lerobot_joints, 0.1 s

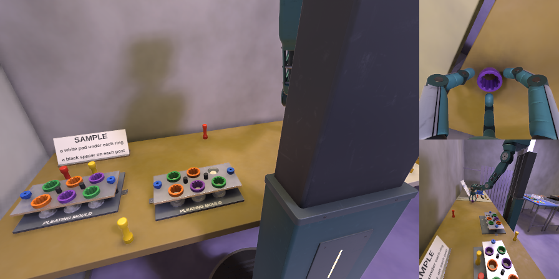R joints 45 25 61 -30 -57 -129, 389 -377 34, 0 0 -100, -6 100 0, 61, tips 0 -39 152, 33 19 152, -34 19 152. Torso joints 781. Base. Camera -341 284 511, 85 -18 -49, -23 -97 -3
{"j1.pos": 45.3, "j2.pos": 24.5, "j3.pos": 60.8, "j4.pos": -29.9, "j5.pos": -56.9, "j6.pos": -128.8, "grip.pos": 42, "thumb_x.pos": 0.0, "thumb_y.pos": -39.4, "thumb_z.pos": 152.2, "index_x.pos": 33.5, "index_y.pos": 19.3, "index_z.pos": 152.4, "middle_x.pos": -33.8, "middle_y.pos": 19.5, "middle_z.pos": 152.0, "t1.pos": 780.6, "forward.pos": 0.0, "left.pos": 0.0, "turn_left.pos": 0.0}

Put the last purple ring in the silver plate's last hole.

{"j1.pos": 45.3, "j2.pos": 24.6, "j3.pos": 60.5, "j4.pos": -30.1, "j5.pos": -56.7, "j6.pos": -128.6, "grip.pos": 42, "thumb_x.pos": 0.0, "thumb_y.pos": -39.1, "thumb_z.pos": 152.1, "index_x.pos": 33.5, "index_y.pos": 19.5, "index_z.pos": 152.3, "middle_x.pos": -33.8, "middle_y.pos": 19.6, "middle_z.pos": 152.0, "t1.pos": 780.6, "forward.pos": 0.0, "left.pos": 0.0, "turn_left.pos": 0.0}
